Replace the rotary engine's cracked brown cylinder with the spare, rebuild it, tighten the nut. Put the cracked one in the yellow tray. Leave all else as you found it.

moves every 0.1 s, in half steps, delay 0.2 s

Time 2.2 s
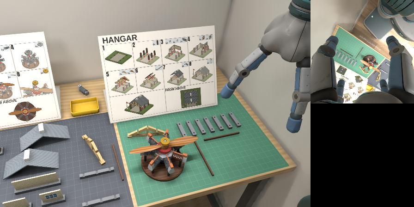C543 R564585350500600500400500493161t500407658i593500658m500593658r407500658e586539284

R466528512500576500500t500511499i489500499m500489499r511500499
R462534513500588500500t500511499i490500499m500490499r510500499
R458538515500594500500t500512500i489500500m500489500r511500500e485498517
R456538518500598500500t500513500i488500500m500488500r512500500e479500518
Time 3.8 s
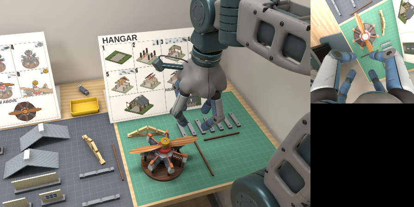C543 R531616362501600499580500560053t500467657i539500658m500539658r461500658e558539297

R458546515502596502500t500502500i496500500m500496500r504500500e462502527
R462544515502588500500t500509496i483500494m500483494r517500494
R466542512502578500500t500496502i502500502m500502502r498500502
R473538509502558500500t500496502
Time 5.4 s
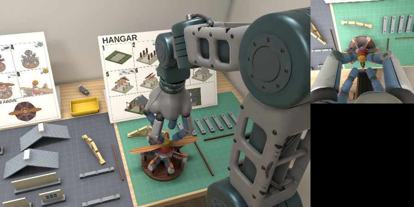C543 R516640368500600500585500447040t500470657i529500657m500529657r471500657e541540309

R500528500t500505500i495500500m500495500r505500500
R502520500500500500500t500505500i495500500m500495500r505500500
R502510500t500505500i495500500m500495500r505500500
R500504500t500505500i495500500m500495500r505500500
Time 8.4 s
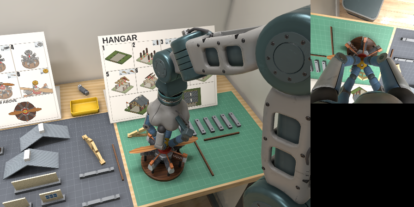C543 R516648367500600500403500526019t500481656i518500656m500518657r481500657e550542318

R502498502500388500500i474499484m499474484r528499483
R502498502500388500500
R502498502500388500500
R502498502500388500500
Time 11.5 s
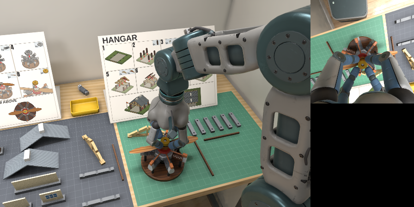C543 R516648368500600500438500579029t500476657i524500656m500524657r476500657e549542318

R500500500500622500500t500499500i501500500
R500500500500622500500
R500500500500620500500e491500497
R500500500500620500500
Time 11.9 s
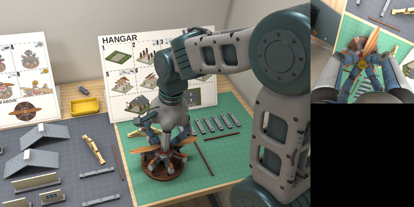C543 R516648367500600500523500597031t500475658i525500657m500525657r475500657e546541316

R500500500500622500500
R500500498500622500500
R500500500500620500500t500505500i496500500m500495500r505500500
R500500500502620500500
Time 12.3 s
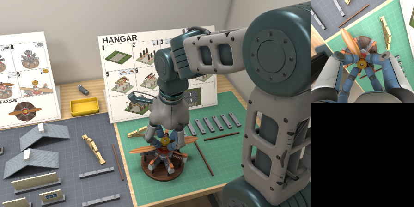C543 R516648368500600500590500543032t500474657i525500657m500525657r475500657e544541316

R500500500500614500500t500505500i496500500
R500500500500572500500t500500499i496500500m500495500r499500500
R500500500500526500500t500499500i496500500m500501500r499500500
R500500500i495500500m500501500
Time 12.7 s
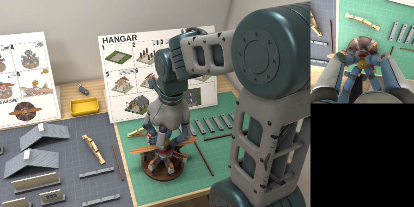C543 R516648367500600500591500458024t500478658i522500657m500521658r478500657e540541314

Rt500504499i495500498m500494498r506500498
Rt500510496i488500493m500485493r514500494
Rt500515493i479500488m500477488r522500489
R500500500500474500500t500511494i483500490m500481490r518500491
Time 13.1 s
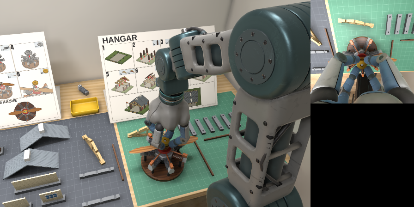C543 R516648368500600500585500448022t500479657i519500658m500520657r479500657e539541314

R500500500500432500500t500510495i485500492m500483492r516500492
R500498500500400500500
R500498500500388500500i484500491m500482491r517500491
R500498498500388500500t500511495i483500491m500481490r518500491
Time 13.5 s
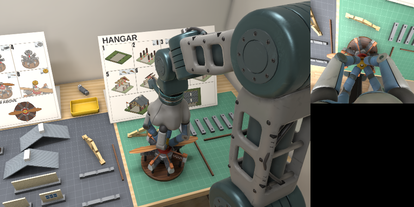C543 R516648368500600500598500478020t500480657i519500657m500519657r480500657e540541314

R500498498500388500500i482500490r518500490
R502500500500388500500i483500491r518500491
R502498500500388500500r517500491
R502498500498388500500t500510495
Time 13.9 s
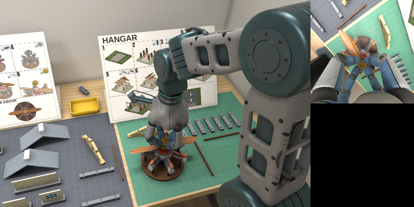C543 R516648368501600500582499557020t500480657i519500657m500519657r480500657e543541315

R502500500498388500500e522502510
R502498500500388500500
R502498500500388500500
R502500500498388500500
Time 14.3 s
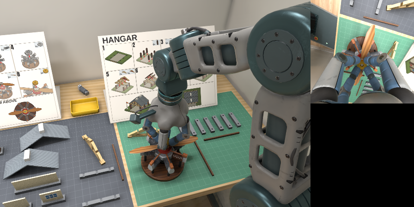C543 R516648368500600500513500599020t500480657i519500657m500519657r480500657e547541317

R502498500498388500500
R502498500500388500500
R502498500500388500500
R502498500500388500500i484500491m501482490
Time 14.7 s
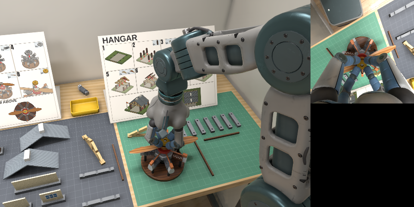C543 R516648367500600500436500576020t500480657i519500657m500519657r480500657e549542318

R502500500500388500500
R502498502500388500500
R502498502500388500500
R502498502500388500500
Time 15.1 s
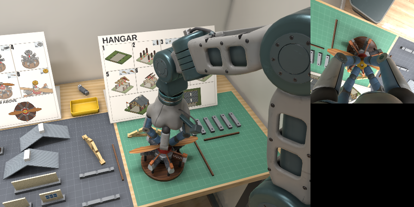C543 R516648367500600500400500504020t500480656i519500657m500519657r480500657e551543319

R502498502500388500500i484500492m501482490
R502498502500388500500m501482490
R500498502500388500500m501481490
R500498502502388500500m502482490
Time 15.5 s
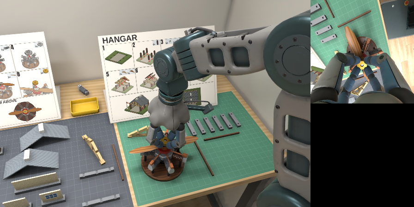C543 R516648367500600499429500429020t500480656i519500657m500519657r480500657e553543319

R500498502502388500500m502482490
R500498502500412500500m502481490
R500498500500456500500m502481490
Rm502481490
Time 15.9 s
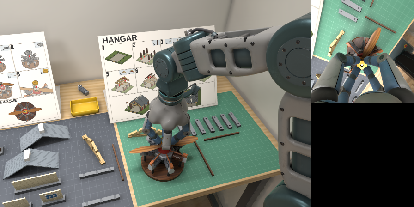C543 R516648367501600500503500400020t500480656i519500657m500519657r480500657e554544320

Rt500508497i487500494m502484492r514500493
Rt500506497i490500495m502487493r511500494
Rm502487493
Rm502487493
Rm502487493
Rm502487494
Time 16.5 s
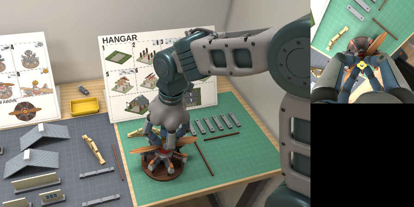C543 R516648367501600500513500401020t500480657i519500657m500519657r480500656e554544320

Rm502487494
Rm502487493r511500495
Rm502486493
Rm502486493
Rt500505498i492500496m502490495r509500496
R500496502t500502500i497500499m501497499r503500499
Rt500499500i501500500m500501500r499500500
R500496500t500497500i503500500m500503500r497500500
R500496500500508500500
R500498500500550500500
R500500500500594500500i502500500m500502500
R500502498500616500500i502500500m500502500
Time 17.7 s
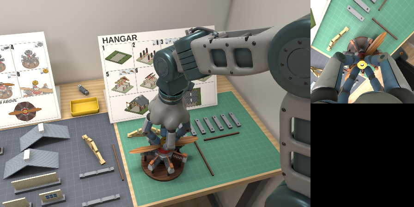C543 R516647368500600500511500401026t500477657i522500657m500522657r477500657e554544319

R500502500500620500500i502500500
R500500500500622500500t500499500m500501500r499500500
R500500500500622500500i501500500m500501500
R500500500500622500500t500499500i501500500
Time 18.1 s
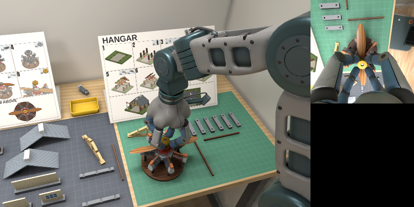C543 R516647368500600500439500421029t500477657i524500657m500524657r476500657e553543319

R500500500500620500500m500501500
R500500500500620500500t500499500r499500500e498500498
R500500500500622500500
R502500500500622500500
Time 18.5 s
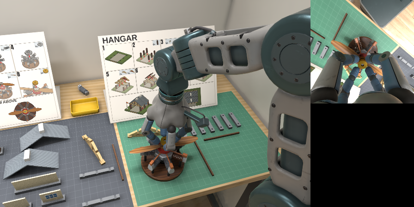C543 R516647368500600500400500499031t500475657i525500657m500525657r476500657e551542318

R500500500500620500500
R500500500500620500500
R500500500500622500500
R500500500500622500500
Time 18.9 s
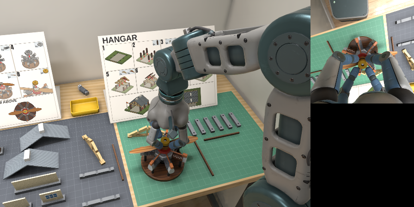C543 R516647367501600500437500577032t500475657i525500657m500525657r475500657e550542318

R500500500500622502500
R500500500500620502500
R500500500500620500500
R500500500500620498500
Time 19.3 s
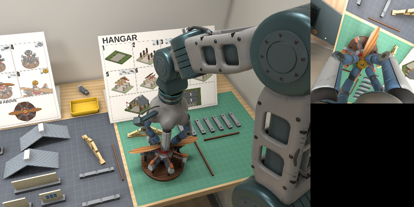C543 R516647368500600500521500598032t500475657i525500657m500525657r475500657e547541317

R500500498500622500500
R500500498500622500500
R500500500500622500500t500504500i496500500m500495500r504500500
R500500500500620500500e487498496
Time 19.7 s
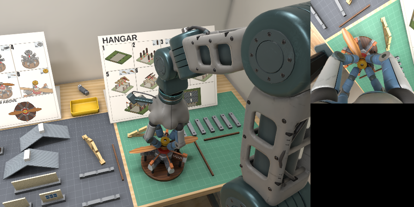C543 R516647367500600500589500545032t500475657i525500657m500525657r475500657e544541315

R500500500500612500500t500504500i496500500m500495500
R502500500500572500500t500504500i496500500m500500501r504500500
Rt500501499i498500499m500497498r502500499
Rt500505497i491500496m500490495r509500496
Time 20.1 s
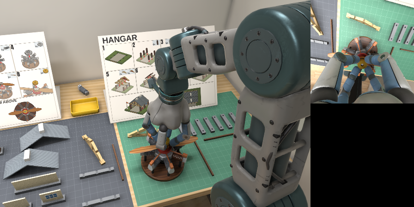C543 R516647367500600500592500460025t500478657i522500657m500522658r478500657e541540314

Rt500507496i488500494m500486493r511500494
R500500500500500498500m500488495
hold
Rm500489495
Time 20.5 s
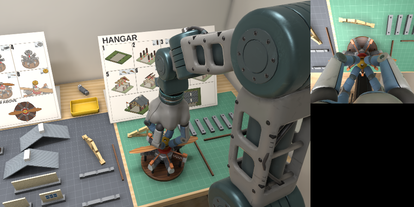C543 R516647367500600500587500450021t500480656i520500657m500520657r480500656e540540314

R500498500500474500500t500507497i488500494m500488494r511500495
R500498500500430500500
R500498500500400502500i487500493m500487493r512500494
R500498500500390502500t500509496i485500492m500485492r514500493
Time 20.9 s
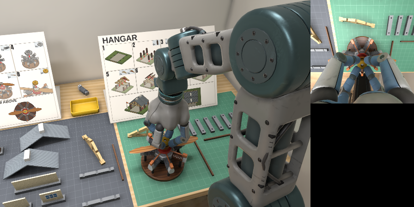C543 R516647367501600500590499456021t500480656i520500657m500519657r480500656e540541314

R500498500500388500500m500484492r515500493
R500498500500386500500
R500498500500386500500
R500498500500388500500
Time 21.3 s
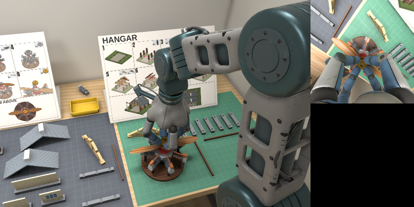C543 R516648368500600500598500521020t500480656i519500656m500519656r480500656e543541315

R500498500500388500500
R500498500498388500500
R500498500498388500500
R500498500500388500500
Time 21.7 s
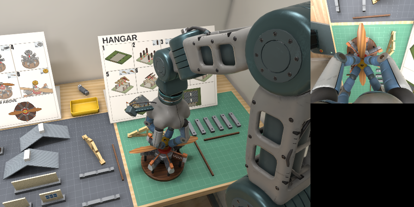C543 R516647368500600500541499591020t500480656i519500656m500519656r480500656e546541316

R502498500500388500500
R502498500500388500500
R502498500500388500500
R502498500500388500500
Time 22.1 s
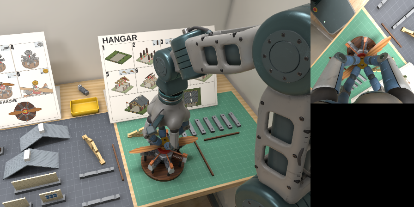C543 R516647368500600500460500592020t500480656i520500656m500519656r480500656e548542317

R500498500500388500500
R500498500500388500500
R502498500500388500500
R502498500500388500500
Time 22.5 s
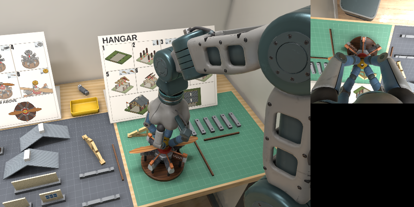C543 R516647368500600500406500533020t500480656i520500656m500519657r481500656e551542318

R502498500500388500500
R500498500500388500500
R500498500500388500500
R502498500500388500500
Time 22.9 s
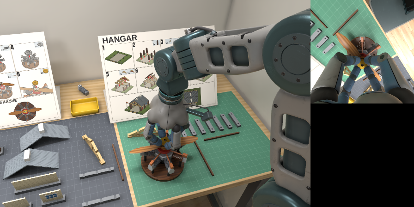C543 R516647367500600500412500453020t500480656i520500656m500519657r480500656e552543319

R500498500502386500500
R500498500502386500500
R500498500500412500500
R500498502500458500500
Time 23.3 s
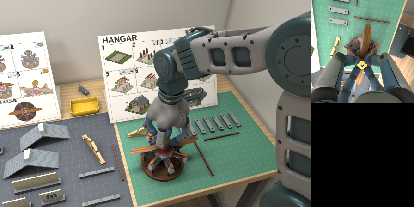C543 R516647367500600500476500403020t500480656i519500656m500519657r480500656e554544319

hold
R500498500500500500500i485499492r515499492
hold
Rt500507497i488499494m500488494r511499494
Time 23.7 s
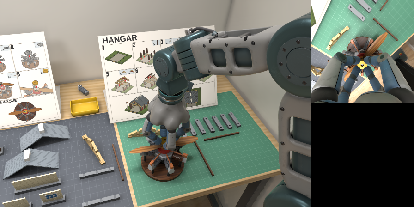C543 R516647367500600500515500401020t500480656i519500656m500519657r480500656e554544320

Rt500502499i496500498m500496498r504500498
Rt500499500i501500500m500501500r499500500
R502496500t500497500i503500500m500502500r498500500
R502496500500508500500t500498500i502500500r498500500
R500498500500550500500
R500502500500594500500
R500502500500616500500t500501500e500500500
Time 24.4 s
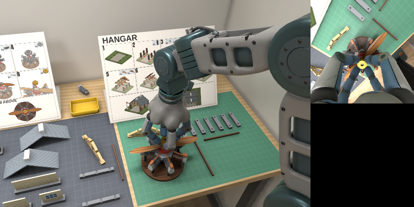C543 R516647367500600500515500401025t500478656i522500657m500522657r478500657e554544319

R500500500500620500500
R500500500500622500500
R498500500500622500500
R500500500500622500500
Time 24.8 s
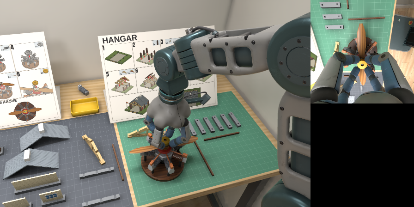C543 R516647367500600500440500420026t500478656i523500657m500522657r477500656e554543319

R502500500500622500500
R500500500500620500500
R500500500500620500500
R500500500500622500500
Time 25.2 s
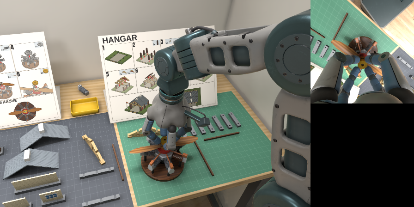C543 R516647367500600500400500497025t500478656i523500657m500522657r477500656e552543318

R500500500498622500500
R500500500500620500500
R500500500500620500500t500499500i501500500m500502500r499500500
R500500500500622500500
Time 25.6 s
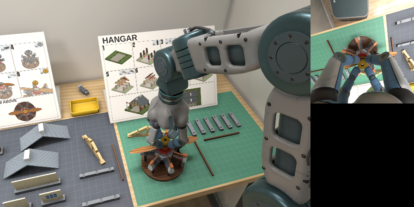C543 R516647367500600500435500576025t500478656i523500657m500522657r477500656e550542318

R500500500500622500500t500499500
R500500500500622500500t500498500i501500500m500501500
R500500500500620500500t500498501i501500501r499500501e493500495
R502500500500620500500i501500501m500501501r498500501
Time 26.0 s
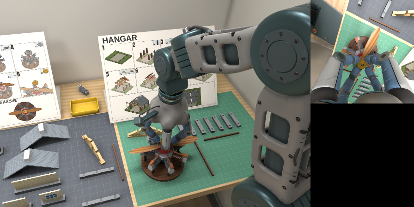C543 R516647368500600500519500598028t500477656i524500657m500524657r476500656e547541317

R502500500500622500500t500499501
R500500500500622500500i501500500
R498500500500620500500t500505500i495500500m500495500r504500500
R500500500500620500500m500494500
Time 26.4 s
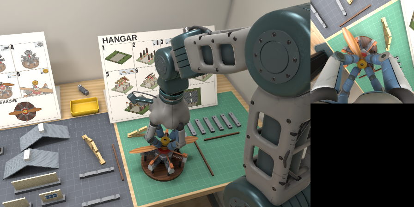C543 R516647368500600500589500546031t500475657i525500658m500525658r475500657e545541315

R500500500502614500500t500505500i495500500m500494500r505500500
R500500500502572498500t500501500i495500500m500494500r505500500
R500500500500526498500t500503498i495500498m500494497r504500498
Rt500508496i488500494m500488493r510500494
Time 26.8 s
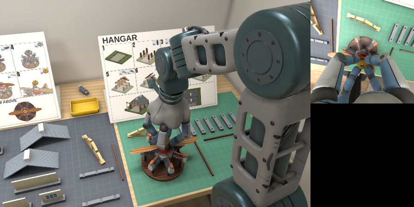C543 R516647368500600500592500462024t500479658i521500658m500521658r478500658e541541313

Rt500512494i482500490m500482490r517500491
Rt500512494m500481490r517500491
R500498500500474500500
R500498500500432500500t500511495
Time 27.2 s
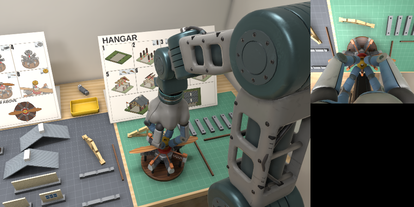C543 R516647368501600500587499451021t500480657i519500657m500520657r480500657e540541313

R500498500500400502500
R502498500500388502500
R502498500500388500500
R500498500500388500500
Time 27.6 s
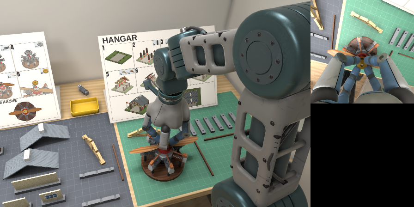C543 R516647368500600500600500492020t500480657i519500657m500519657r480500657e542541314

R500498500498388500500
R502498500498388500500
R502498500500388500500
R502498500500388500500
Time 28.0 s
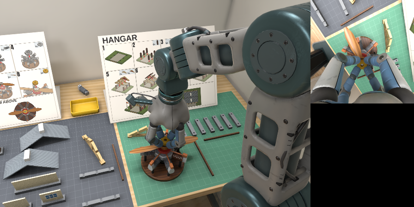C543 R516647368500600500573500568020t500480657i519500657m500519657r480500657e545541315

R502498500500388500500
R502498500500388500500
R502498500500388500500
R502498500500388500500
